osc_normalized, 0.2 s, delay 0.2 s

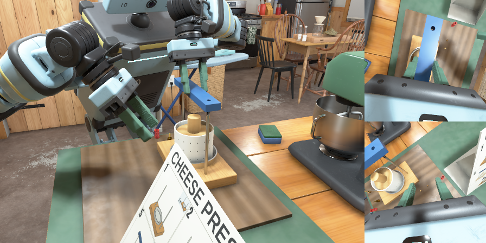R 625 -291 229, 43 44 -79, 71 -70 0, 52. L 550 -98 253, 35 -12 -93, -34 -94 0, 37. Base. Camera 1060 -555 476, -71 57 -42, 63 78 0

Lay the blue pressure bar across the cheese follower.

[0.000, 0.000, 0.000, 0.000, 0.000, 0.000, 0.06, 0.000, -0.001, -0.141, 0.000, 0.000, 0.000, 0.50, 0.000, 0.000, 0.000]
